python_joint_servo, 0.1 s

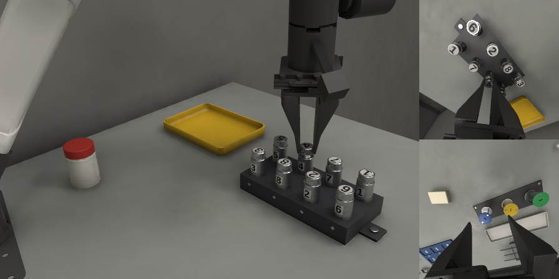R joints 1 29 68 87 92 1, 399 -299 127, -6 -4 -100, -1 100 -4, 75. L joints 15 35 71 73 91 63, 444 161 66, 2 1 -100, -74 67 -1, 17. Camera 104 -183 328, 44 77 -47, 85 -52 -4
right.servo_j([0.022, 0.499, 1.186, 1.513, 1.611, 0.013])
right.gripper.move(0.075)
left.servo_j([0.256, 0.605, 1.248, 1.268, 1.583, 1.095])
left.gripper.move(0.017)

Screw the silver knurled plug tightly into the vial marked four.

left.servo_j([0.282, 0.678, 1.130, 1.320, 1.584, 0.701])
left.gripper.move(0.014)
